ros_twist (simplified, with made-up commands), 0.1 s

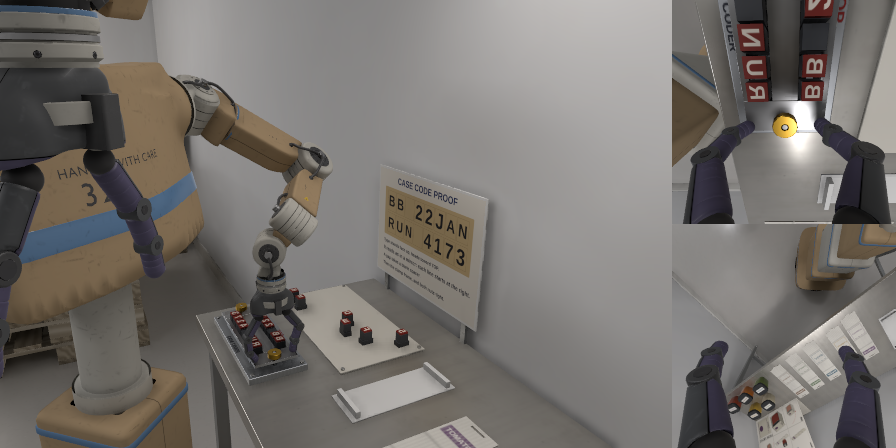R 338 -372 481, 0 0 -100, 0 100 0, 126, tips 0 -74 146, 0 74 147. L 193 256 44, 0 0 -100, 72 70 0, 70, tips 0 44 146, 0 -43 147. Base. Camera 580 -618 630, -26 92 -30, 96 28 0

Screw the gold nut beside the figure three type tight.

right_twist: {linear: {x: 0.000, y: 0.000, z: 0.000}, angular: {x: 0.00, y: 0.00, z: 0.00}}
right_gripper: {position: 0.126}
right_thumb: {thumb_x: 0.000, thumb_y: 0.000, thumb_z: 0.000}
right_index: {index_x: 0.000, index_y: 0.000, index_z: 0.000}
left_twist: {linear: {x: 0.000, y: -0.001, z: 0.009}, angular: {x: 0.00, y: 0.00, z: 0.00}}
left_gripper: {position: 0.070}
left_thumb: {thumb_x: 0.000, thumb_y: 0.000, thumb_z: 0.000}
left_index: {index_x: 0.000, index_y: 0.000, index_z: 0.000}
cmd_vel: {linear: {x: 0.000, y: 0.000}, angular: {z: 0.00}}
